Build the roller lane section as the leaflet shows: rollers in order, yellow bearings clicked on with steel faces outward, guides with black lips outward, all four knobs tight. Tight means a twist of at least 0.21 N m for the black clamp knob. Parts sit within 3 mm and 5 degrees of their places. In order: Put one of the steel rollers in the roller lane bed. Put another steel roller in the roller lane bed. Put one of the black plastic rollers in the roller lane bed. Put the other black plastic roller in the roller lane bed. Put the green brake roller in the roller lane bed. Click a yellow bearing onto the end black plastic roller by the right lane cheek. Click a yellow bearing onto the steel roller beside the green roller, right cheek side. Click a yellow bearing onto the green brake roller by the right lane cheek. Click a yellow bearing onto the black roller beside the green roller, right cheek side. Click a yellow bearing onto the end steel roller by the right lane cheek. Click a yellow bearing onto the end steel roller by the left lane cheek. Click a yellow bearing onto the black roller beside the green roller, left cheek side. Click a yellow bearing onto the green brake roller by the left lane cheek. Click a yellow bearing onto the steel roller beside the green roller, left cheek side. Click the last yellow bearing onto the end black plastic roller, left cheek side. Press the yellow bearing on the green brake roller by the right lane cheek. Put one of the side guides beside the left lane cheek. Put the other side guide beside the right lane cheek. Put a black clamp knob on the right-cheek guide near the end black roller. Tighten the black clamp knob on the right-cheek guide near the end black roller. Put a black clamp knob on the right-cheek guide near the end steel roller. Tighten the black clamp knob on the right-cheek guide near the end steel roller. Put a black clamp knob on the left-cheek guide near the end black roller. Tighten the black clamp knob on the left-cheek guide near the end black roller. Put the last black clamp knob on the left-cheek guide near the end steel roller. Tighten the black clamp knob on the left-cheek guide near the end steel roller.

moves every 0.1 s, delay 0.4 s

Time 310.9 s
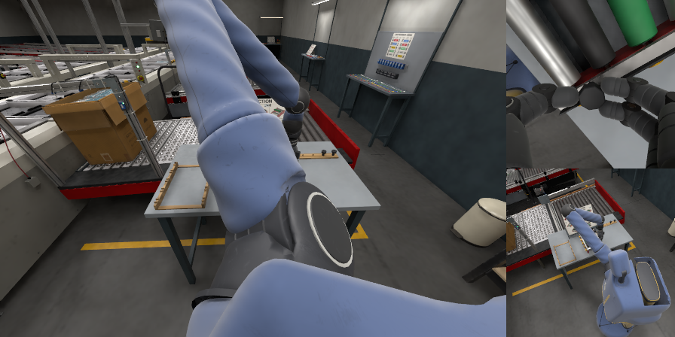C537 R531639418500600500554500584021t500476658i515520659m485521659e453481389 E426537

R501498498500550500500t500516492i500486494m500486494e512493500
R501498498500549500500e511494500
R500498498501550500500
R500498498501550500500e513493500
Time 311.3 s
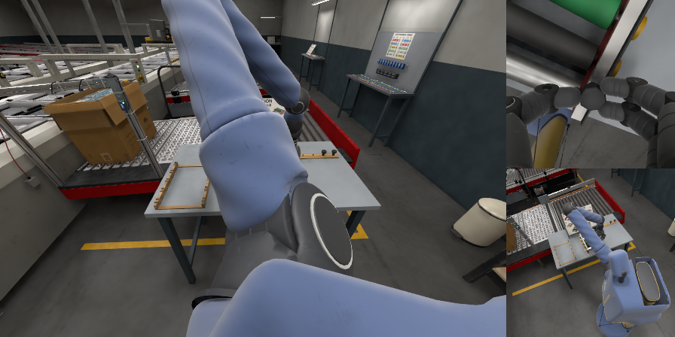C537 R531639418500600501594500534019t500478657i515520658m485520658e457477388 E426537

R501499498500550500500
R500499497500550500500e512495501
R500499497500550500500
R500499497500549500500e513495500
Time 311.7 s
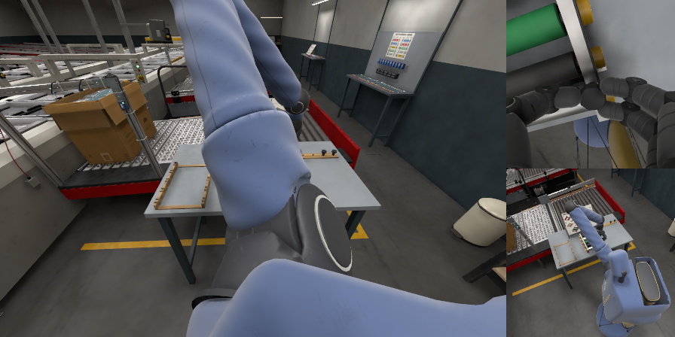C537 R531639419500600501592500461018t500478657i515519659m485520659e461472387 E426537

R500499497501549500500
R500499497501549499500e512495500
R500499497500550499500e512496501
R499499497500550500500e514496501
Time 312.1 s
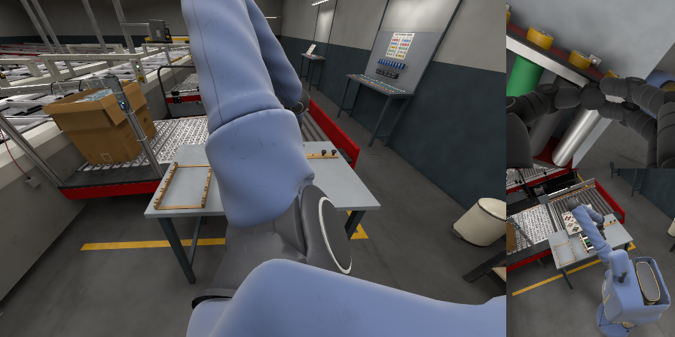C537 R531639419500600500541500409018t500478657i515519659m485519659e467468386 E426537

R499499497501550500500
R499499497500550500500e516495501
R499499497500550500500
R499499497500549500500e515497501
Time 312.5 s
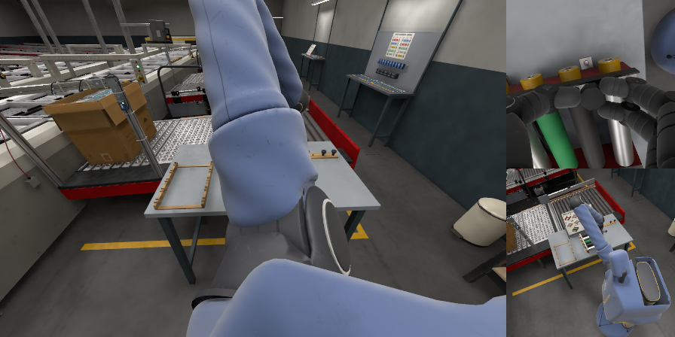C537 R532639419501600500470500405018t500478657i515519659m485519658e472464385 E426537

R499499497500549500500
R499499497500549499500e516497501
R499500498500550499500e516497501
R498500498500550500500e516498501
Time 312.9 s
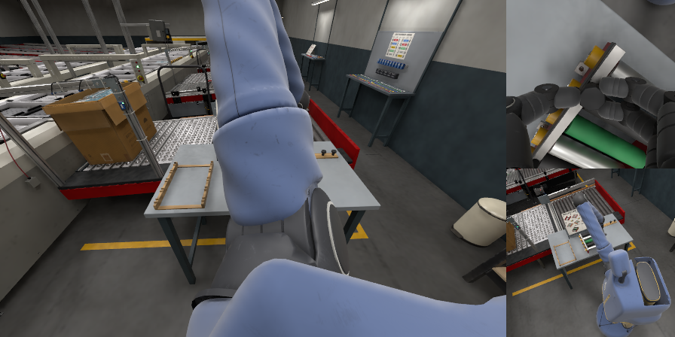C537 R532639419500600500413500451018t500478657i515519659m485519658e479461383 E426537

R498499498501549500500
R499500498501550500500e518497501
R499500498500550500500
R498500498500547500500t500513494i500489496m500489496e517499501
